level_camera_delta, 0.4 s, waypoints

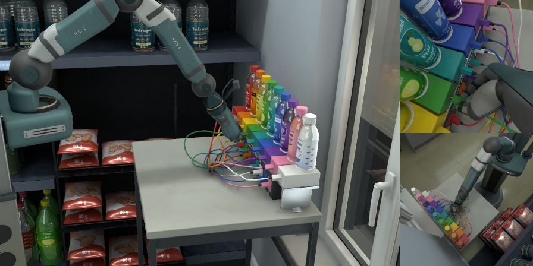R 148 642 1509, 45 57 69, 21 68 -70, 1, tips 15 35 124, 16 56 126, 6 45 63. Base. Camera 752, 1 39 92, 100 -1 0

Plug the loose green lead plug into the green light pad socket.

R510498505502506506499t505530486i507468483m500500500 B500500500
